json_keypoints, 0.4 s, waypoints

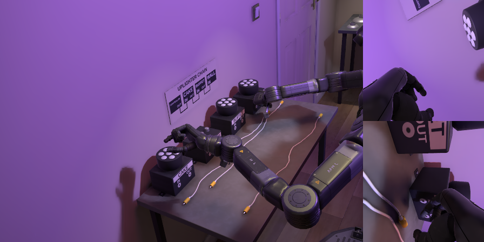R 629 -320 52, -2 -73 -69, 100 -2 -1, 15, tips 15 26 124, 15 67 125, 6 43 74, -10 40 66, -21 39 59. L 646 462 285, 69 72 -9, -70 63 -35, 15, tips 15 -26 124, 15 -68 125, 6 -43 75, -10 -40 66, -21 -39 60. Base. Camera -81 1257 962, 56 -68 -48, -81 -56 -14
{"right": {"points": [631.6, -232.7, 134.6, 611.7, -319.5, 52.3, 646.5, -320.3, 52.1], "thumb": [14.8, 25.6, 124.1], "index": [15.2, 67.4, 125.3], "middle": [6.1, 43.4, 74.2], "ring": [-10.1, 40.0, 65.9], "little": [-21.4, 39.1, 59.4]}, "left": {"points": [562.5, 376.5, 296.4, 633.4, 473.4, 279.4, 657.7, 451.4, 291.4], "thumb": [14.9, -25.7, 124.3], "index": [15.4, -67.7, 125.1], "middle": [6.1, -43.5, 74.6], "ring": [-10.0, -40.3, 66.2], "little": [-21.4, -39.0, 59.5]}, "base": [0.0, 0.0, 0.000]}

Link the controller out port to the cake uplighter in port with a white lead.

{"right": {"points": [632.0, -232.8, 127.8, 612.4, -319.3, 45.1, 647.3, -320.0, 45.0], "thumb": [14.7, 25.4, 124.1], "index": [14.4, 68.2, 125.5], "middle": [6.0, 43.4, 74.0], "ring": [-10.2, 40.1, 65.5], "little": [-21.1, 39.1, 59.5]}, "left": {"points": [578.3, 340.0, 280.8, 626.8, 439.6, 231.4, 656.0, 425.4, 243.7], "thumb": [14.5, -26.2, 124.0], "index": [15.2, -68.1, 125.1], "middle": [6.0, -43.4, 74.8], "little": [-21.1, -39.0, 59.6]}, "base": [0.0, 0.2, 0.000]}
